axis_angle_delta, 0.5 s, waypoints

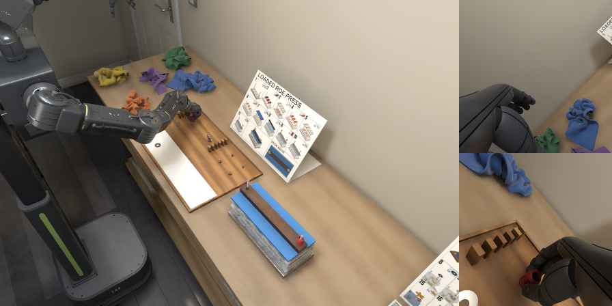R 628 -2 38, 0 0 -100, 96 26 0, 13, tips 13 28 105, 20 53 106, 6 52 105, -8 34 51, -17 33 46. L 512 347 452, 20 -2 -98, -98 9 -20, 81, tips 13 10 103, 18 -89 104, 3 -90 105, -11 -90 102, -24 -88 86. Base. Camera 78 -1148 1082, 39 58 -71, 83 -55 0

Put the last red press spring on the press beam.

right position: -1.4 -10.3 5.6; rotation: 0.06 0.08 -0.99 2.5; gripper: 0.0; thumb: 0.1 1.2 -0.4; index: -0.1 -0.7 -0.2; middle: -0.1 -0.5 -0.2; ring: 0.0 0.1 -0.3; little: 0.0 0.1 -0.3
left position: 0.0 -0.1 0.0
base: 0.0 0.0 0.0
